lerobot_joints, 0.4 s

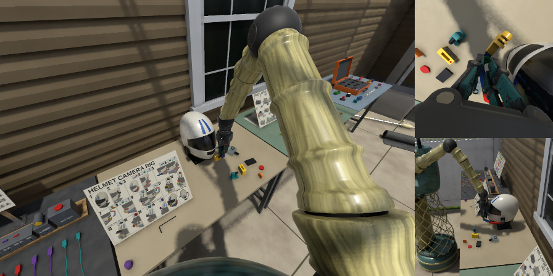R joints 123 7 -1 93 -6 -29 48, 792 -295 989, 1 0 -100, 75 66 0, 12. Torso joints 827. Base. Head -15 40. Camera 133 -22 1685, 74 -20 -64, -26 -97 0
{"j1.pos": 122.6, "j2.pos": 7.0, "j3.pos": -1.0, "j4.pos": 93.4, "j5.pos": -6.4, "j6.pos": -28.8, "j7.pos": 47.9, "grip.pos": 11, "t1.pos": 826.8, "forward.pos": 0.0, "left.pos": 0.0, "turn_left.pos": 0.0, "pan.pos": -14.8, "tilt.pos": 40.1}

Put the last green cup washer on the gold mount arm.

{"j1.pos": 121.8, "j2.pos": 7.1, "j3.pos": -0.7, "j4.pos": 93.4, "j5.pos": -7.0, "j6.pos": -28.0, "j7.pos": 49.0, "grip.pos": 8, "t1.pos": 827.1, "forward.pos": 0.0, "left.pos": 0.0, "turn_left.pos": 0.0, "pan.pos": -14.7, "tilt.pos": 40.1}
